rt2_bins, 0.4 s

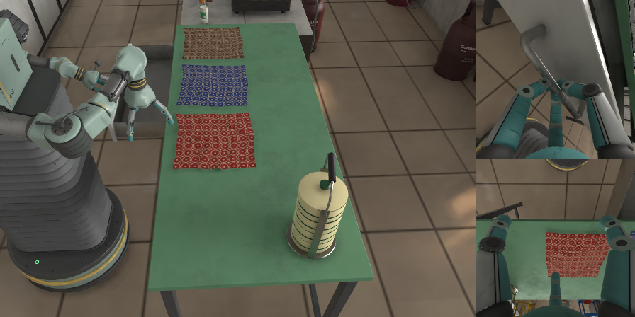R 524 -103 1001, 0 0 -100, 50 87 0, 142, tips 0 -82 147, 71 41 146, -71 41 147. L 261 463 707, 82 0 -57, 57 -1 82, 0, tips 0 10 145, 5 -2 145, -5 -2 145. Base. Camera 771 -1047 1847, 4 67 -74, 100 -5 1

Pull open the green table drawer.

0 128 128 128 128 128 128 0 128 128 128 128 128 128 128 128 128 129 128 128 128 128 128 209 128 128 128 131 127 129 125 127 129 128 128 128
